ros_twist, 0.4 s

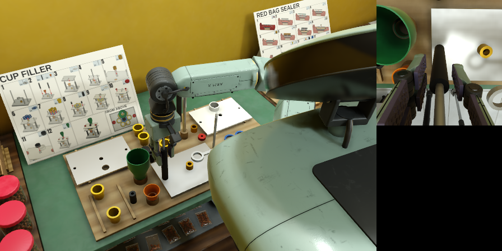R 562 135 133, 0 0 -100, 13 -99 0, 32. Base. Camera -91 338 864, 68 -29 -67, -38 -93 2

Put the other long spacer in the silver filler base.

twist: {linear: {x: 0.000, y: 0.000, z: 0.077}, angular: {x: 0.00, y: 0.00, z: 0.00}}
gripper: {position: 0.032}
cmd_vel: {linear: {x: 0.000, y: 0.000}, angular: {z: 0.000}}
